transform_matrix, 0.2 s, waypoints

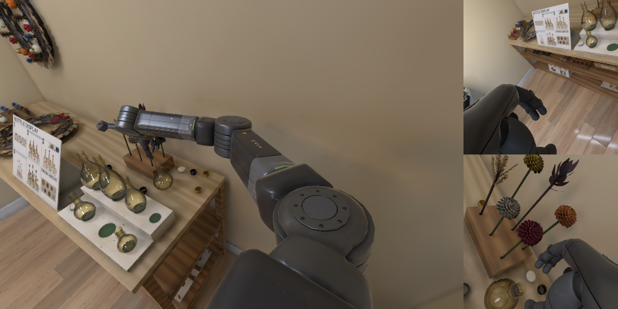R 620 -403 1013, 0 0 -100, 57 -82 0, 48, tips 15 16 125, 24 78 126, 6 78 125, -10 40 66, -21 39 59. L 421 361 1223, 0 -1 -100, -92 38 0, 44, tips 15 -17 124, 24 -77 125, 6 -76 125, -10 -40 66, -21 -39 59. Base. Head -57 40. Camera 38 -71 1488, 42 -65 -64, -84 -54 0
right matrix: 0.822 0.569 -0.003 0.620 0.569 -0.822 0.001 -0.403 -0.001 -0.003 -1.000 1.013; gripper: 0.048; thumb: 0.015 0.016 0.125; index: 0.024 0.078 0.126; middle: 0.006 0.078 0.125; ring: -0.010 0.040 0.066; little: -0.021 0.039 0.059
left matrix: -0.384 -0.924 0.000 0.421 -0.924 0.383 -0.006 0.361 0.005 -0.002 -1.000 1.223; gripper: 0.044; thumb: 0.015 -0.017 0.124; index: 0.024 -0.077 0.125; middle: 0.006 -0.076 0.125; ring: -0.010 -0.040 0.066; little: -0.021 -0.039 0.059
base: 0.000 0.000 0.000
head: -1.000 0.689

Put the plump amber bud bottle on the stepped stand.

right matrix: 0.834 0.551 -0.004 0.621 0.551 -0.834 -0.001 -0.404 -0.004 -0.002 -1.000 0.994; thumb: 0.015 0.015 0.125; index: 0.024 0.078 0.125; middle: 0.006 0.079 0.125
left matrix: -0.384 -0.923 0.000 0.422 -0.923 0.384 -0.006 0.361 0.006 -0.002 -1.000 1.224; ring: -0.010 -0.040 0.065
